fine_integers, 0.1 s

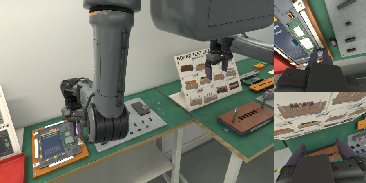R 238 -351 175, 1 -20 -98, -4 -98 20, 94. L 305 385 51, -17 15 -97, -57 -82 -2, 19. Base. Camera -362 405 587, 78 -38 -49, -46 -89 -6
23849,-35066,17450,29352,-586,168,9400,30515,38478,5059,-28998,8991,3229,1917,0,0,0

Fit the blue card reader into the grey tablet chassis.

23827,-35083,17451,29350,-585,164,9400,28243,39642,4846,-30692,4743,1965,1433,9,9,0
